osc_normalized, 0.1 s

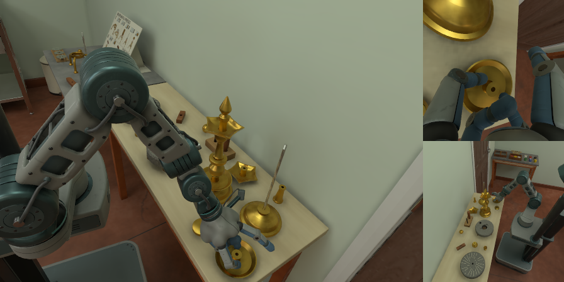R 457 -286 31, 39 -35 -85, -51 -85 12, 38, tips 0 -28 158, 93 0 158, 0 29 158, 23 0 99. Base. Camera 178 -577 698, 38 70 -61, 90 -41 10

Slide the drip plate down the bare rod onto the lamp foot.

[-0.001, -0.001, -0.004, 0.000, 0.000, 0.000, 0.52, 0.000, 0.000, 0.000, 0.000, 0.000, 0.000, 0.000, 0.000, 0.000, 0.000, 0.000, 0.000, 0.000, 0.000, 0.000]
